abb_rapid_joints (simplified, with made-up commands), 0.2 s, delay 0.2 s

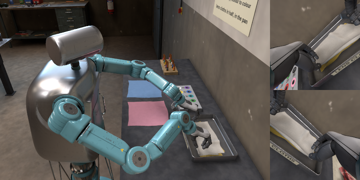R joints 62 18 -57 79 23 -73 50, 633 -105 54, 7 0 -100, 100 0 7, 16, tips 15 31 125, 21 62 125, 4 62 126. L joints 79 21 -85 78 36 -65 67, 633 89 55, 7 0 -100, -100 0 -7, 16, tips 15 -31 124, 21 -62 125, 4 -62 125. Torso joints 313. Base. Camera 315 -850 846, 1 85 -52, 100 -2 -3
T_ROB_R: MoveAbsJ [61.9,18.2,-57.5,79.5,22.8,-72.9,49.9], v10, fine, tool0;
T_ROB_R: g_MoveTo 16.0;
T_ROB_R: Set_thumb [15.2,31.1,124.5];
T_ROB_R: Set_index [21.2,62.0,125.3];
T_ROB_R: Set_middle [3.9,62.2,125.5];
T_ROB_L: MoveAbsJ [78.6,20.9,-84.5,78.0,36.4,-65.2,66.8], v10, fine, tool0;
T_ROB_L: g_MoveTo 16.3;
T_ROB_L: Set_thumb [15.4,-31.1,124.0];
T_ROB_L: Set_index [20.9,-62.4,125.4];
T_ROB_L: Set_middle [4.1,-62.5,125.2];
Set_torso [313.4];
Set_base [0.0,0.0,0.0];

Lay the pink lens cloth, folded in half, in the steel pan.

T_ROB_R: MoveAbsJ [63.2,20.0,-56.0,86.8,24.4,-79.7,50.5], v150, fine, tool0;
T_ROB_R: g_MoveTo 16.2;
T_ROB_R: Set_thumb [15.2,31.2,124.5];
T_ROB_R: Set_middle [3.9,62.3,125.5];
T_ROB_L: MoveAbsJ [81.9,23.6,-84.2,85.2,38.9,-70.3,68.3], v150, fine, tool0;
T_ROB_L: g_MoveTo 16.5;
T_ROB_L: Set_thumb [15.5,-30.5,124.2];
T_ROB_L: Set_index [20.8,-63.2,125.5];
T_ROB_L: Set_middle [4.3,-62.4,125.1];
Set_base [0.0,0.1,0.0];
